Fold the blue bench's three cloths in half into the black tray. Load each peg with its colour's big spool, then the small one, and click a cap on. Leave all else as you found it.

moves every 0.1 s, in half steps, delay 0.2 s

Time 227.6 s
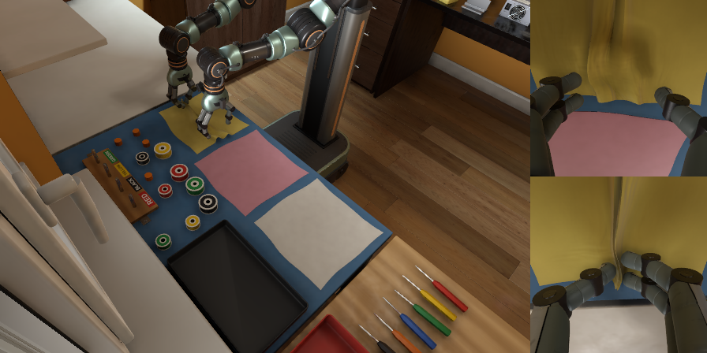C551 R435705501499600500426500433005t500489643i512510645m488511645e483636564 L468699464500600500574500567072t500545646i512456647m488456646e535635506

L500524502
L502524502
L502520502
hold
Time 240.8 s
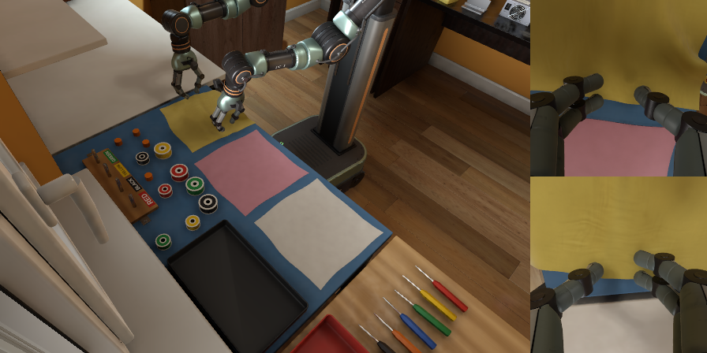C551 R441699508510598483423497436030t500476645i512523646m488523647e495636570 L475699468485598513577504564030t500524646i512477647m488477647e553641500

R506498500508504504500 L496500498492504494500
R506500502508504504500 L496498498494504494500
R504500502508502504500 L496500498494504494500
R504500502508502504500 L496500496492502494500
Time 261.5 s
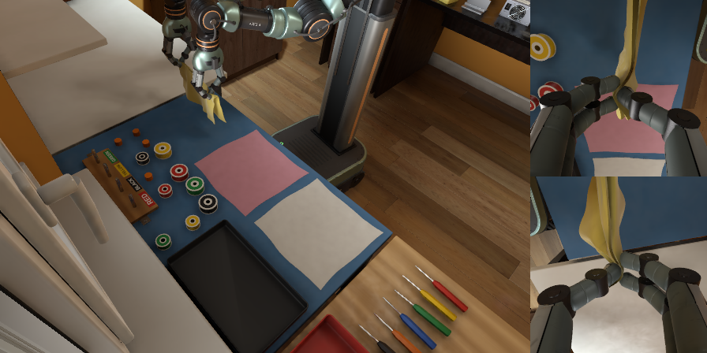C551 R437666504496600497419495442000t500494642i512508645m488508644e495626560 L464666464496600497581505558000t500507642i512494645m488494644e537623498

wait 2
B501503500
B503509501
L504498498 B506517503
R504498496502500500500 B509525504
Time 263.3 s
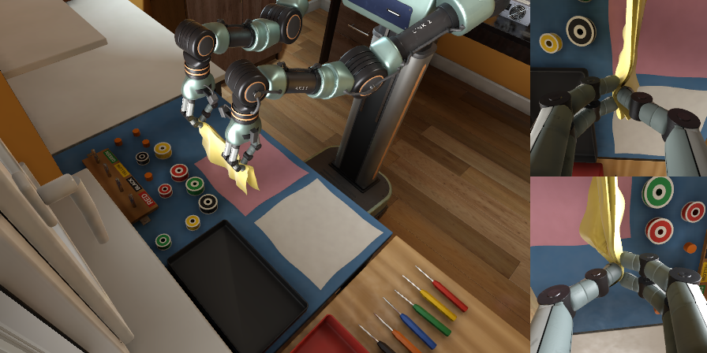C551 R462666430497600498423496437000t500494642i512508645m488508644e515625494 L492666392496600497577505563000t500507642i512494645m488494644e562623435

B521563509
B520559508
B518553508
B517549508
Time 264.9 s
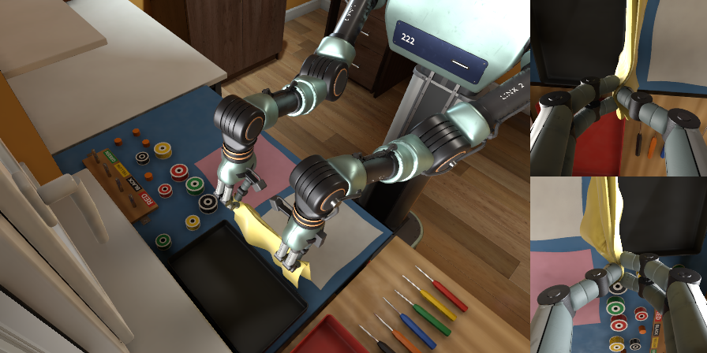C551 R488666368497600497426496433000t500494642i512508645m488508644e539625431 L520666332496600497574505567000t500507642i512494645m488494644e589623375

hold
hold
hold
hold
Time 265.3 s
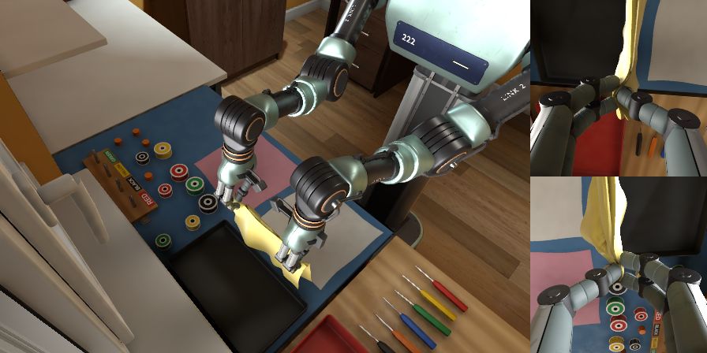C551 R488666368497600497426496433000t500494642i512508645m488508644e539625431 L520666332496600497574505567000t500507642i512494645m488494644e589623375

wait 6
R498498498498500502500 L498498498498500502500
R492498494496500504500 L492498494496500504500
R483498487494500508500 L485498487494500508500
R473498478491500511500 L477498479491500511500
R471498476489500511500 L476498474489500511500
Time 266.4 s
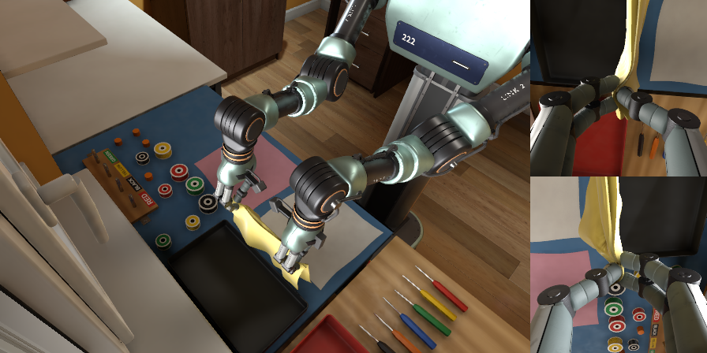C551 R487666367496600496426494433000t500494642i512508645m488508644e538625431 L519666331495600496574507567000t500507642i512494645m488494644e589623375

R471500476487500513500 L475498476489500511500
R473500476487500513500t500522486 L475500478489500513500
R473500476489500513500 L475502476487500513500
R473500476489500513500 L475502476487500513500
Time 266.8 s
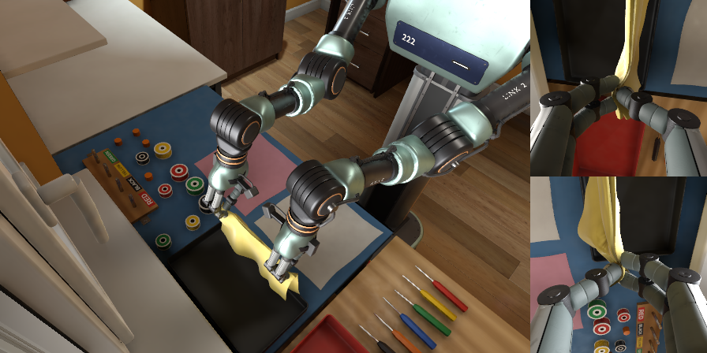C551 R480666362487599488427483433000t500494642i512508645m488508644e537623430 L513666326488599489573517567000t500507642i512493645m488494644e588621373

R473502476487500513500 L473502476489500513500
R473504478487500513500 L475502478489500513500
R473504478487500513500 L475502478487500513500
R475506480489500513500 L477506479487500513500
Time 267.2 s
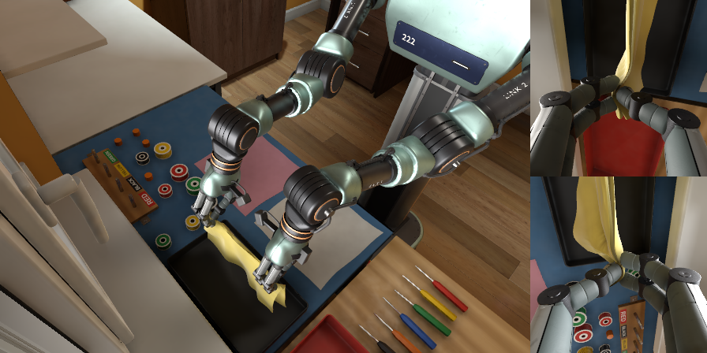C551 R474667356478596480429471435000t500494642i512508645m488508644e536622430 L507667320478596480570529565000t500507642i512494645m488494644e588620372

R475508478487500513500 L477508477487500513500
R475512478487500513500 L477512479489500513500
R475514478487500513500 L477514479487500513500
R477516481487500513500 L477516479487500513500
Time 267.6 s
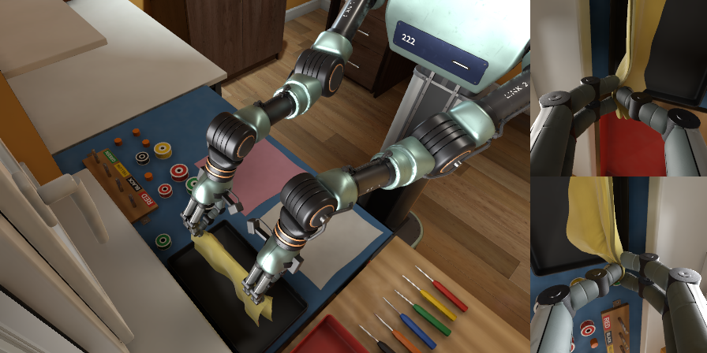C551 R468669350470591472433459439000t500494642i512508645m488508644e535621430 L501669315470591472567541562000t500507642i512493645m488494644e588619371

R477518481487500515500 L477518479487500515500
R477522481487500515500 L477520477487500515500
R479520481489500513500 L481522479487500513500
R485516485491500509500 L485516485491500509500
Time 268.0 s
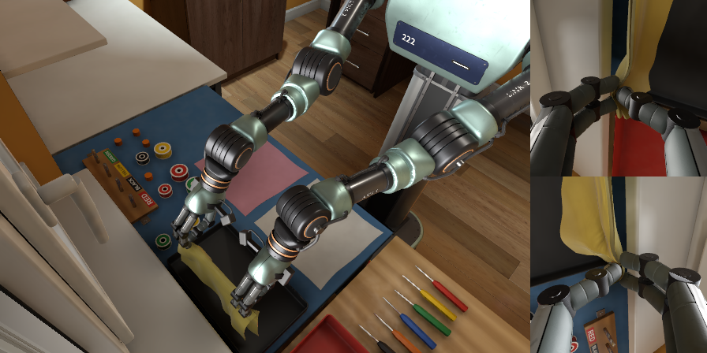C551 R462673345461585464437447443000t500494642i512508645m488508644e533620430 L495673309461585464562553557000t500507642i512494645m488494644e587617370

R492508494494500508500 L494508494496502508500e481438477
R498502502 Le491468487
R504498504 L508498504
hold
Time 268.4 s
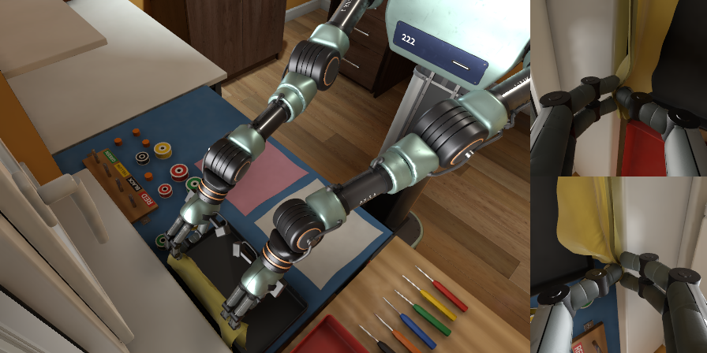C551 R458677341455579459441439447000t500494642i512508645m488508644e531615429 L490677305455579459559561553000t500506642i512494645m488494644e584605365

hold
hold
hold
hold
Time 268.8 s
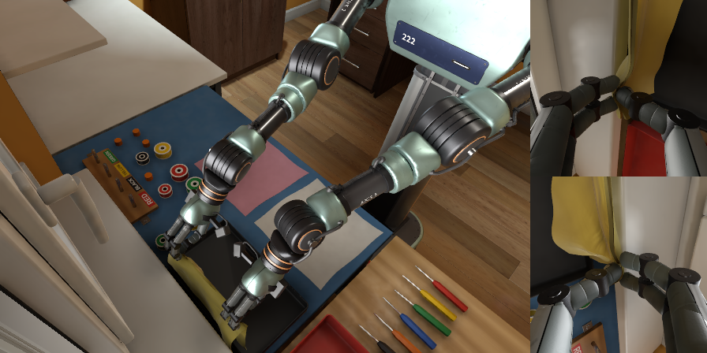C551 R458677341454579459442438447000t500494642i512508645m488508644e531615429 L490677305454579459558561553000t500506642i512494645m488494644e584604365

R506494506
hold
hold
hold
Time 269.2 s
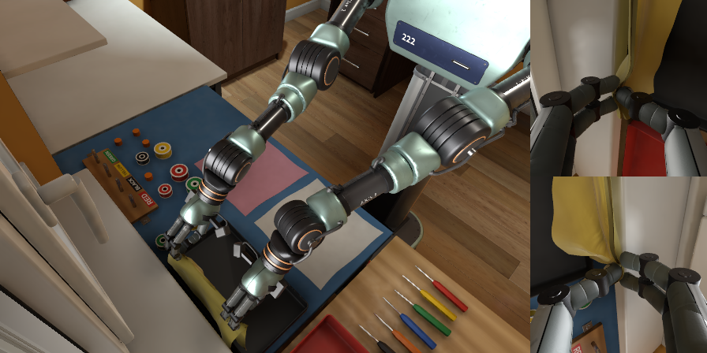C551 R458677341454579459442438447000t500494642i512508645m488508644e531616429 L490677305454579459558561553000t500506642i512494645m488494644e584604365

hold
hold
hold
hold
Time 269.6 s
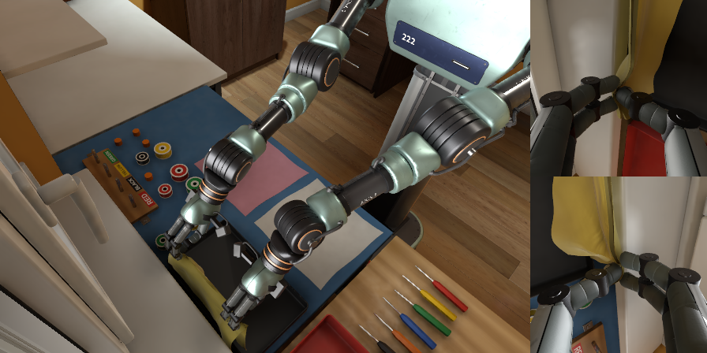C551 R458677341454579459442438447000t500494642i512508645m488508644e532616429 L490677305454579459558561553000t500506642i512494645m488494644e584604365

hold
hold
R504502504498500502500 L508500504498500502500
R504508504 L508506504e506522506
R506516506496500504500 L508514504496500504500e511544511
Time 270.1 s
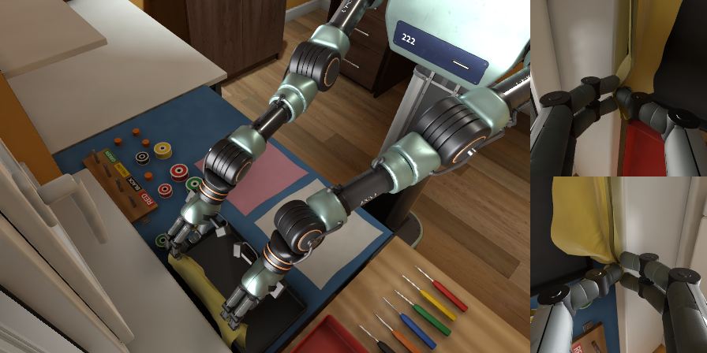C551 R458677341454579459442438447000t500494642i512508645m488508644e532616429 L490677305454579459558561553000t500506642i512494645m488494644e584604365

R505520508496500506500 L510522507494500506500e513550515
R509522511496500504500 L511522509e515538513
R509514511 L513516511e511532511
R513512513500500500500 L515510511e511532513
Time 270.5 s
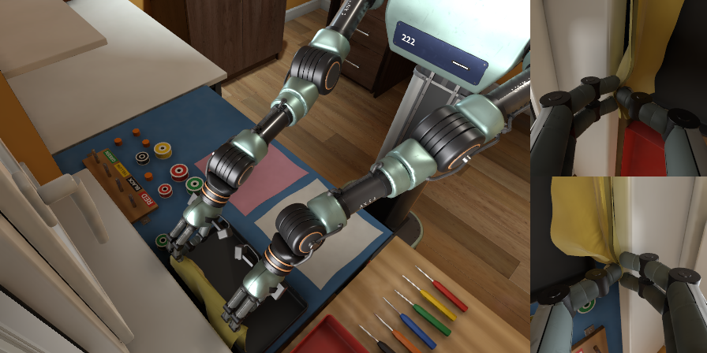C551 R458681342453577457443436448000t500494642i512508645m488508644e533620430 L490681305453577457557564551000t500506642i512494645m488494644e586612367

R515506515502500498500 L517506515502500498500
R519504517504500496500 L521504517504500496500
R523504519506500494500 L525502520504500494500
R523502521506500494500 L527502522506500494500
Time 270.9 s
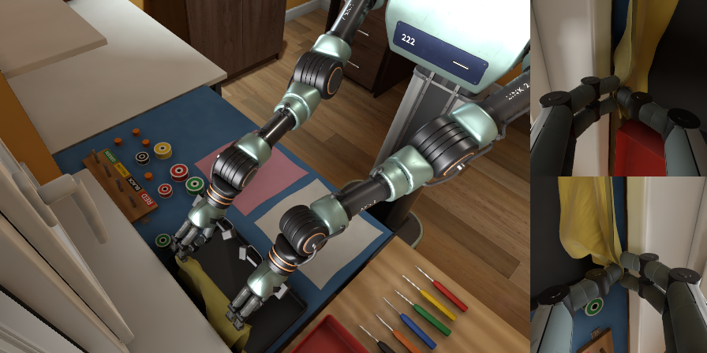C551 R460683343453576456443436449000t500494642i512508645m488508644e536625432 L492684307452577457557564551000t500506642i512494645m488494644e589620370

R523502521506500492500 L525502522506500492500
R523504521506500492500 L523504519506500492500
R519504519506500492500 L521504515506500492500
R519510517506500492500 L519508515506498492500
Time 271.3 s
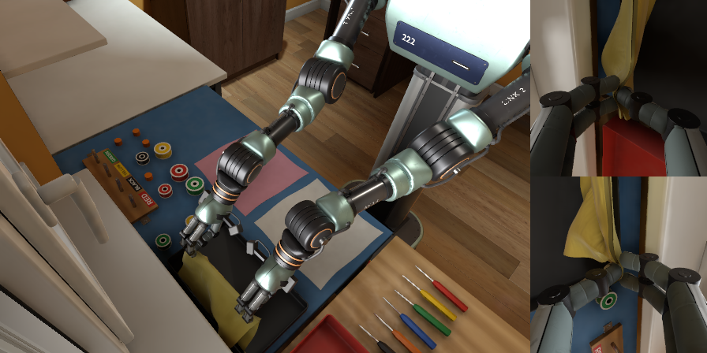C551 R465685347456581460441441446000t500494642i512508645m488508644e539630434 L497685312456581460560559554000t500506642i512494645m488494644e592627374

R517510515506500494500 L517508515504500494500
R517512517506500494500 L519514515504500494500
R517512517506500494500 L519514515506500494500
R515514515506500494500 L517512515506500492500
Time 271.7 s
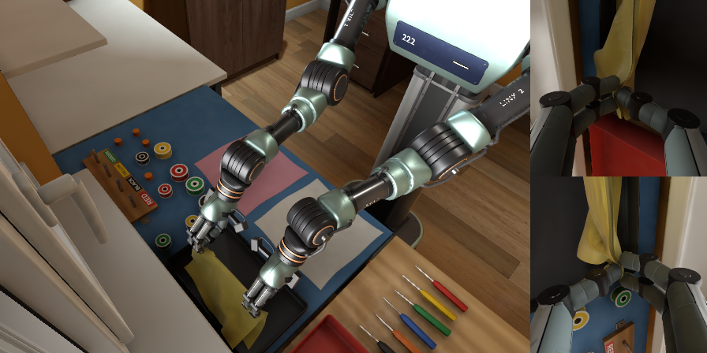C551 R469687351461584464438446443000t500494642i512508645m488508644e541632435 L501687315460584464562554557000t500506642i512494645m488494644e593629376

R515514515504500494500 L517514515504500492500
R515514515504500494500 L517514515504500494500
R515514517506500494500 L517514513506500494500
R515514515506500494500 L515514513506500494500
